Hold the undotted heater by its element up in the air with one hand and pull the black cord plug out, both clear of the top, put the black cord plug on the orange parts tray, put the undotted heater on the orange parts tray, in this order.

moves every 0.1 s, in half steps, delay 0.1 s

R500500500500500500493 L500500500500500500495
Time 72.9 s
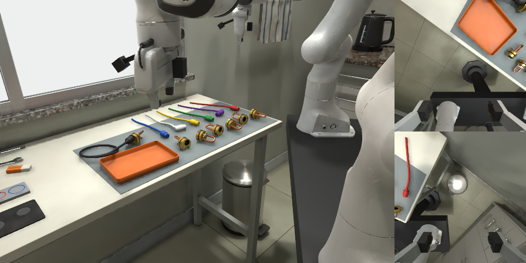C525 R548552608500600500523500597080e626464524 L479553404500600500523500597080e583464357

R496500492500498500500 L498502503500502500500
R488502479499496502487 L494506508502508501491
R473502455499492504500 L486512517503516502500
R461504430498486506494 L478520529503524502486
R451506413497482508500 L471526538506532502500
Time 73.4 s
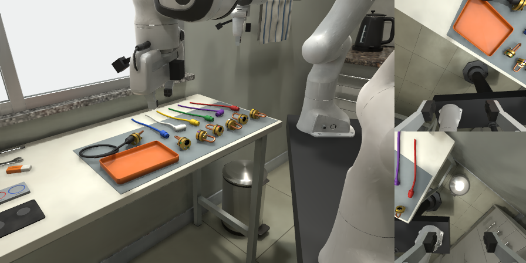C525 R544552601498600500518501598061e627464523 L477554407499600502532499595066e581464358

R449506409494482508493 L465532547508538503496
R448506406494482508500 L464532548508542506500
R446506405496480509494 L463534550508542506495
R446506405496480509500 L463532550509542504500
R445506407493482510493 L463534550509542504495
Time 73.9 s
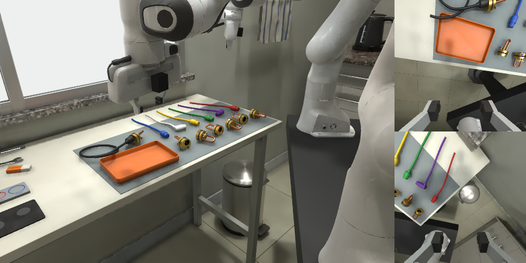C525 R530554576491599495500505600048e632465520 L467563420498600509565495576057e567465363

R446506405493482510500 L463534550508542506500
R446506405496480509494 L463534550508542506496
R446508405496480509500 L463534550509542504500
R446508405494482508494 L462534552511542505495
R446506405494482508500e475496505 L463532550511540505500
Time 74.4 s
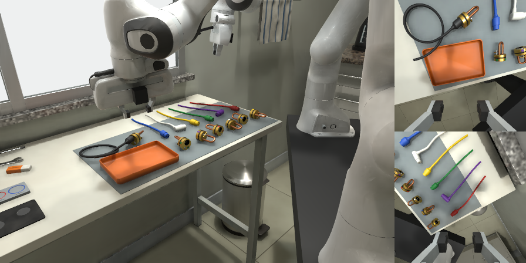C525 R515556550484598489482508598029e631465522 L457572433500599517590492543043e551469371

R445506404494480508495 L463532550509540504497
R445506404495480511500 L463534550508542506500
R446506405495482511500 L463534550508542506500
R448504403496482509500 L464532548509542504500
R445506404494480508500 L462532549509540504500
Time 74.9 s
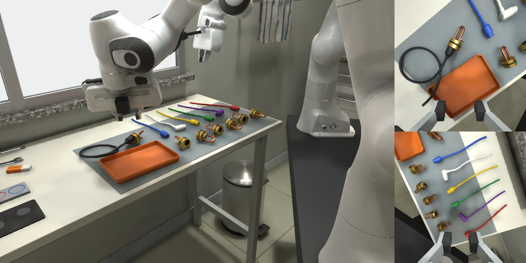C525 R501557524479596482464509593024e622464524 L447581447505597523600494504040e536478377

R445508407493480510500 L466536549509540504500
R446508405495482511500 L468538546511540505500
R446506405496484509500 L476542539509536504500
R449506409494484508500 L485544533507530505500
R458504427495488507500 L494536523505518503500
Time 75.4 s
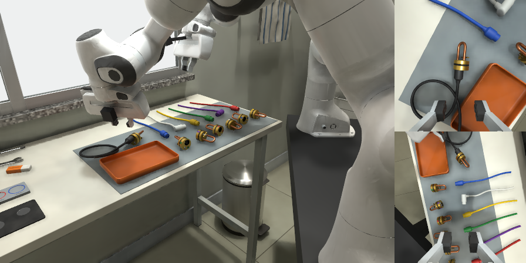C525 R487559498476594475448510585024e607465526 L439592459511595528594499466040e522492382

R472504449 L499526512502506501500
R484502474 L499514504
hold
hold
hold
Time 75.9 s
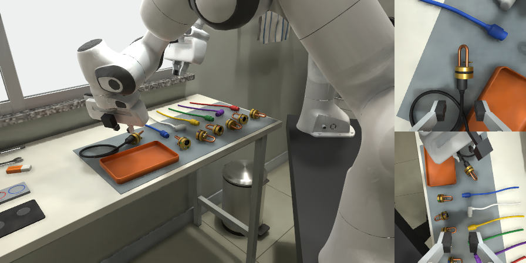C525 R481560488475593473445510583024e599466526 L439597462512595528592500461040e519496384

R498500499 L502502501
L503510502
L505522506
L508540510
R499500502 L508550513
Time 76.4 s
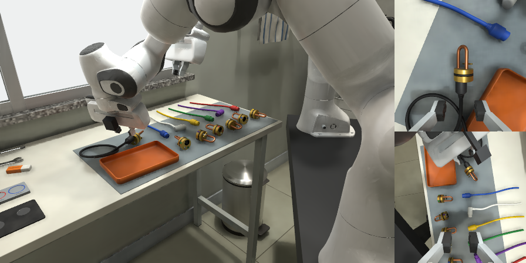C525 R481560488475593472445510583024e599466526 L440600463512595528592500461040e518497384

L508544510
L504528508502502501460
L502514504
L502510501500500500500
hold
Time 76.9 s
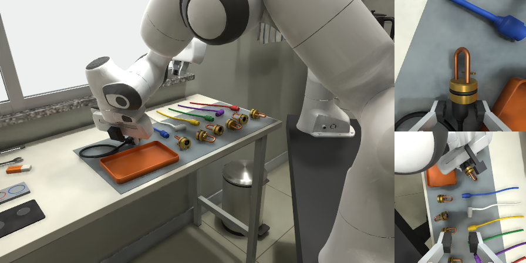C525 R481560488475593472445510583024e599466526 L441609465512595528592500460040e516502386

hold
hold
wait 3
R497502493499496502500 L500486500
R492506487498490503500 L500466500
R487512477497484508500 L503436499502504501500
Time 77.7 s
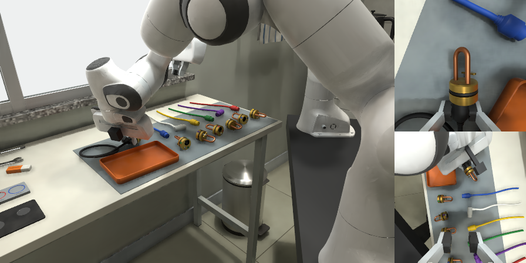C525 R481560488475593472444510582024e598466526 L441609465512595528592500461021e516502386

R481518468495478511500 L511414495502510504500
R478520461494472513500 L527406485502514504500
R476520461494470513500 L544414475502516504500
R477520460492472512500 L559430468502516504500
R479518464492476512500 L563444465502514504500
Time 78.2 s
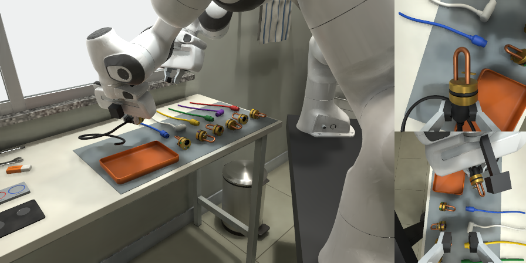C525 R476564479474589462426507567024e590469526 L447588462511595529588504452021e525488380

R484514474494482508500 L553462473502510501500
R490508483497490505500 L534476482500506500500
R496504492498496503500 L516490491
hold
R500500500500500500500
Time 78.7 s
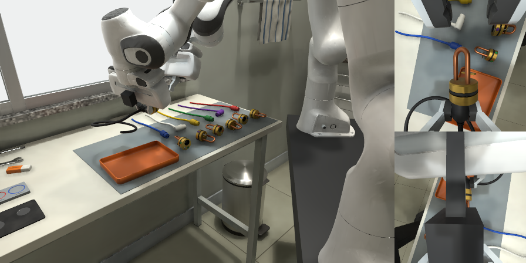C525 R472567473474585454417504555024e583472527 L458578456511595529583507445021e536477375

L498500499
R500500500
hold
hold
R497506493503500502500
R493516485504500505500
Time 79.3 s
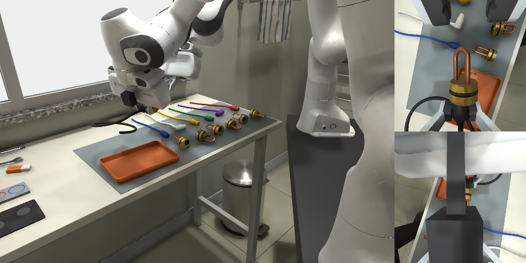C525 R472567473474585454417504555024e583472527 L458578455512595529583507445021e536478375

R487528477507500507500
R483536476509500508500
R485532475
R491522484502500501476
R493512493
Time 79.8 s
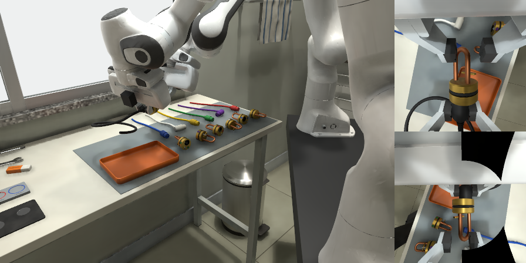C525 R469574468470586459416497555024e576476525 L458578455512595529583507445021e536478375

R496508495
hold
L502498501
hold
hold
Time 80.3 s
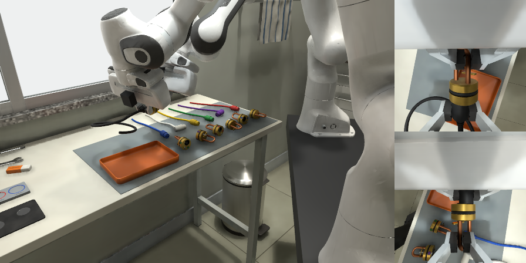C525 R468576466470586459416497554007e574477525 L458578455512595529583507445021e536478375

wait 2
L496498492
L492498487
L486500478
L482500473
L480500469
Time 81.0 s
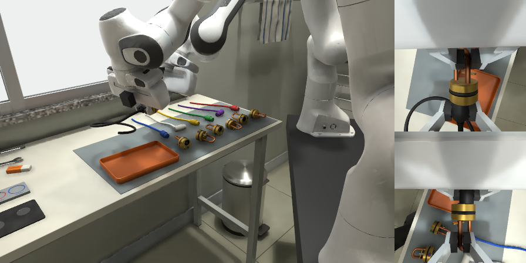C525 R468576465470586459416496554007e574478525 L458578454512595529583507444021e536478374

L475500469
L478498472
R502498511500502500500
hold
hold
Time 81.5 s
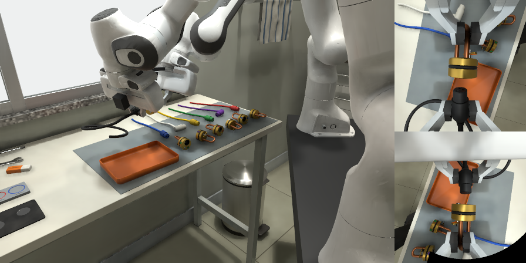C525 R468576466470586459416497555007e574477525 L454578450512595530583507445021e536477373

hold
hold
hold
R504500498501502498500 L504506488499502502500
R509502497502508497500 L506512473499504502500
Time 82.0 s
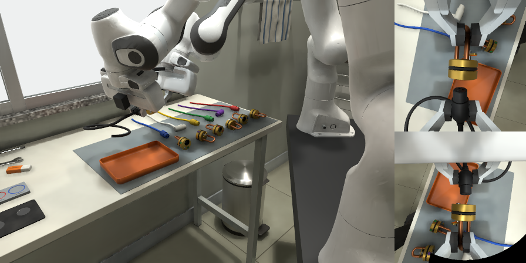C525 R468576466470586459416497555007e574477525 L455578450511595529583507445021e536477373

R518504495506514495500 L508520450498508503500
R525506495508518491500 L514530434495512507500
R532508493510522490500 L519550433494514508500
R535508492511526488500 L522568450494514508500
R532508493511524488500 L522586479495510507500
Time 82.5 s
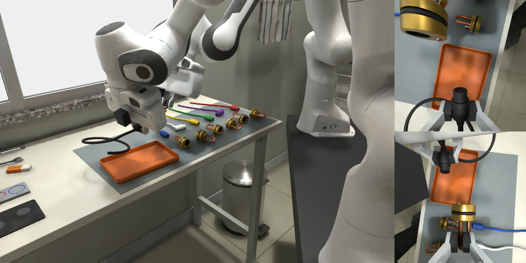C525 R473578465471590468425499566007e578476520 L458586437509596526578509438021e538475370

R529508493508520488500 L521588505
R519504496506514492500 L518576517499502502500
R514502497503510495500 L513558513
L509538511e483516518
L507524507499500502514
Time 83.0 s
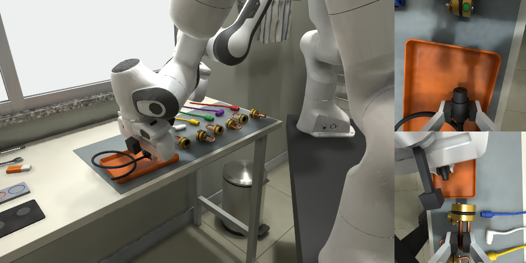C525 R480580463474594480438500579007e582474517 L463608436508597524574510434021e530481372

L502510504
L500504500
L500500500
hold
hold
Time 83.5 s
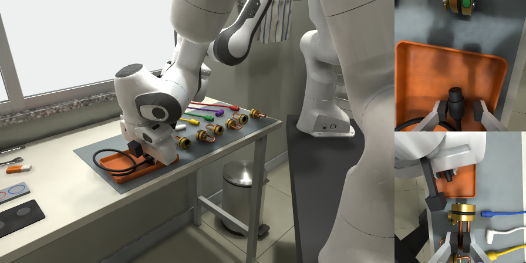C525 R480580463474594480438500579007e582474517 L463610437507597523574510434035e529483374

L500488500
R498500499 L500474500
R492506494 L495450497
R480514486 L491432492
R460524473 L479422481
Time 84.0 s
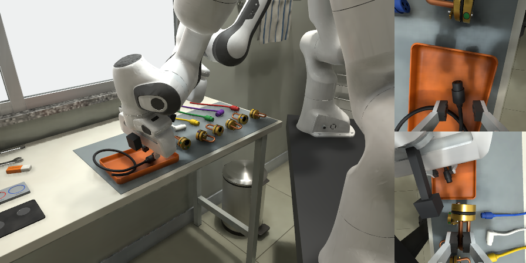C525 R479581462474594480438500579007e581474517 L463602436507597523574511434035e532480373

R443532463500498500500 L467424470
R433546459 L453430458
R437554461 L448436455
R454566471 L450444456
R474572485 L455454459
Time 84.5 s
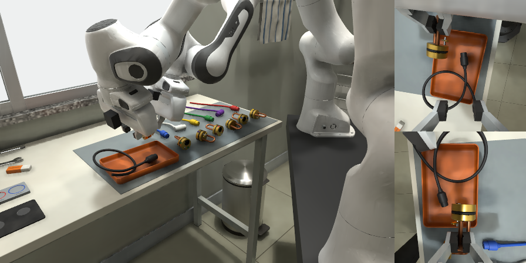C525 R464592452476595480437500578007e567487510 L452583427507597523574511434035e540474368

R491562496 L465466469
R500544500 L479478481
R505526503 L491490492
R507518505500500500514
R504512505
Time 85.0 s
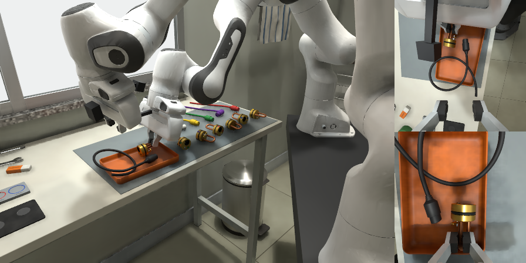C525 R462605452474594479437500578007e559495507 L446576420507597523574510434035e540474366

hold
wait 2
R500500500
hold
hold
R500488500
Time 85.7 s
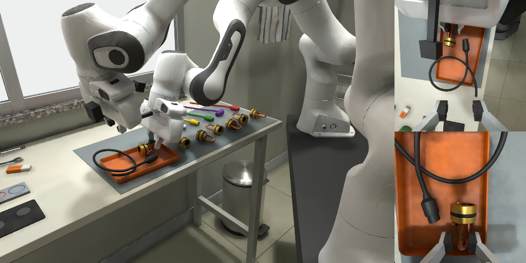C525 R462606452475595480437500578021e559496507 L446576421507597523574510434035e540474366

R500474500
R502452501
R505436503
R510420510
R519416515
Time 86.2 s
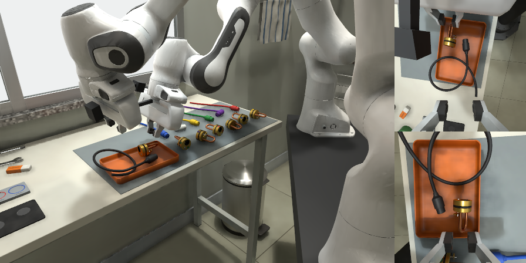C525 R463594453474594479437500578021e563490509 L446576421507597523574510434035e540474366

R524422519
R525434517
R521454515
R514472512
R507490505
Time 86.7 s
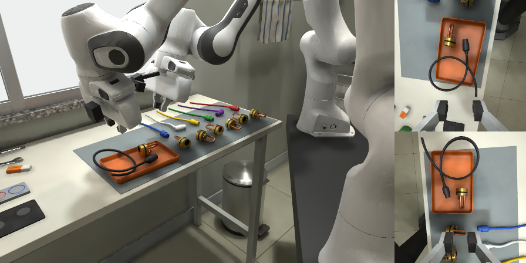C525 R469578457474594479438500578021e575479514 L446576420507597523574510434035e540474366

hold
hold
hold
hold
R500500500
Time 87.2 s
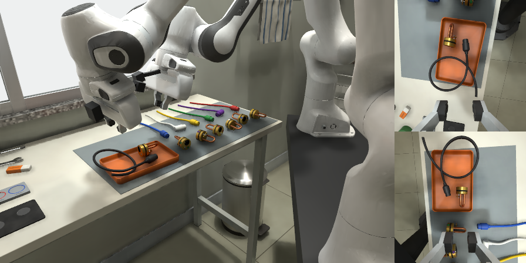C525 R470576457475595480437500578021e576478515 L446576421507597523574510434035e540474366

hold
hold
hold
hold
hold
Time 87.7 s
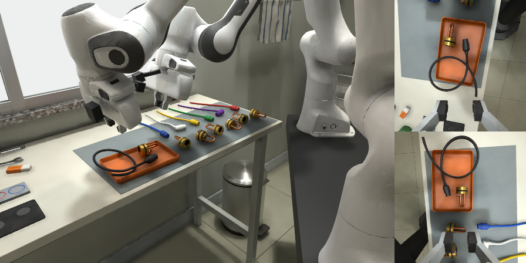C525 R470576457475595480437500578021e576478515 L446576420507597523574510434035e540474366

done
